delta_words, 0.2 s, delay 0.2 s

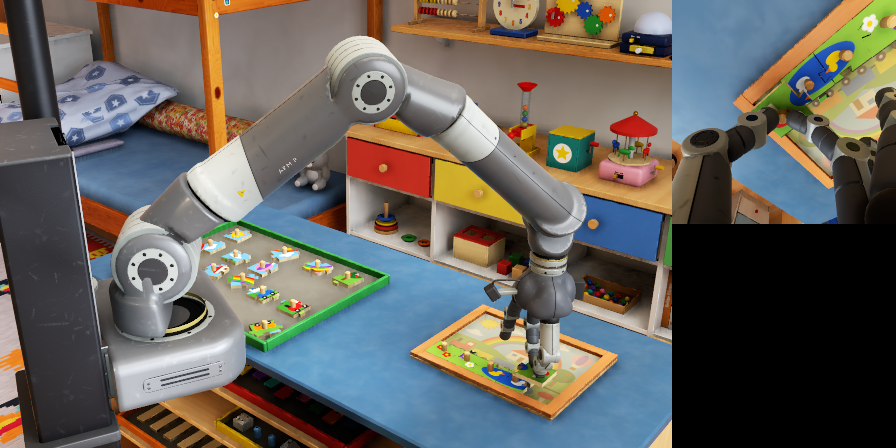R 336 769 1200, -1 100 0, -6 0 100, 6, tips 0 -17 175, 30 99 175, 0 12 178, -30 99 175. Base. Camera 845, -1 39 92, 100 2 0

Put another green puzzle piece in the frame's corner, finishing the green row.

R right 10 down 12 near 5 cw 1 tipright 1 close 6t500511496i500500500m500483493r500500500
